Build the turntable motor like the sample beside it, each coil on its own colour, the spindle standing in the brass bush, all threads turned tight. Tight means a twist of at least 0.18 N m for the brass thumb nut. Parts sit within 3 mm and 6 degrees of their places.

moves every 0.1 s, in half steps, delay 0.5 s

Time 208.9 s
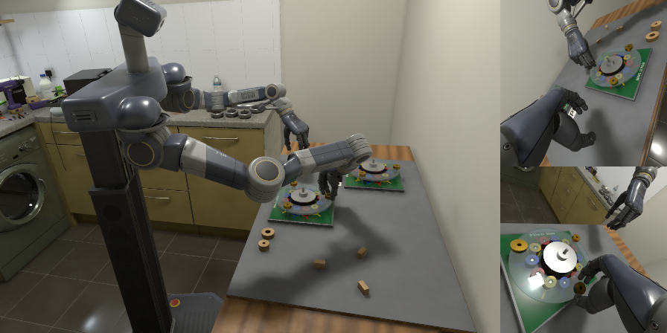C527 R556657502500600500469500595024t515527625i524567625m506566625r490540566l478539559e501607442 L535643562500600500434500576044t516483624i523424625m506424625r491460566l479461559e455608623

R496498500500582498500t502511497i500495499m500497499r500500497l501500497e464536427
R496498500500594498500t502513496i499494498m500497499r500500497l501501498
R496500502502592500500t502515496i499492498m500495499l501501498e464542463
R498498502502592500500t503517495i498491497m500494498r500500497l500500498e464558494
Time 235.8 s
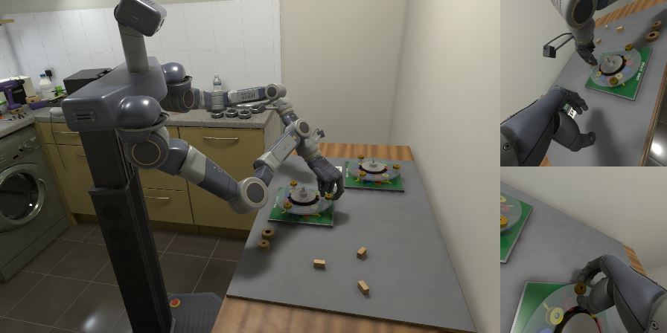C527 R556658502500600500584500446023t509527624i524565625m506566625r490543556l478542551e488632454 L535643562500600500434500575044t516483624i523424625m506424625r491460566l479461559e455608623

Rt502500500r500500502l501498503
Rr500500502l500500502
R498500498500500500500r500500502
Rr500500502l500500501
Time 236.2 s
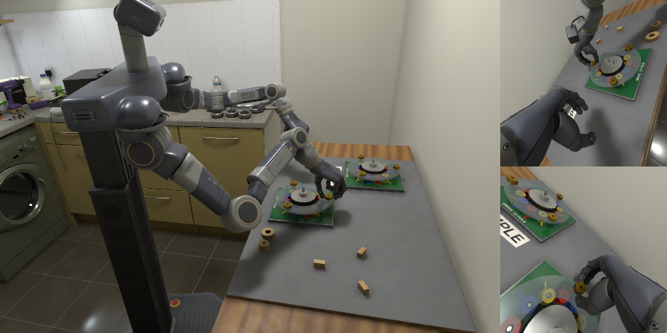C527 R556658501500600500600500504027t513526624i524567625m506568625r490541560l478540555e484635441 L535643562500600500434500576044t516483624i523424625m506424625r491460566l479461559e455608623

Rr500500502l500500502
Rt500504500i500496500m500496500r500500502
R498498498500502500500
R498498498500504500500t500504500i500496500m500496500
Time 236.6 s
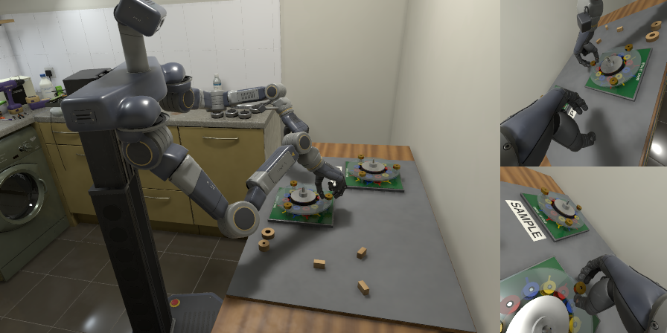C527 R556658502500600500599500516028t515525624i524568625m506568625r490541564l478539558e483635440 L535643562500600500434500575044t516483624i523424625m506424625r491460566l479461559e455608623

R498498500500506500500t500499500i500496500m500496500
R498498500500506500500i500496500m500496500
R498498498500506500500t500501500i500498500m500499500
R496500498500506500500t502516496i499494498m500495497r500500499l501501498
R496500498500508500500t503526491i498490496m500490495r500500497
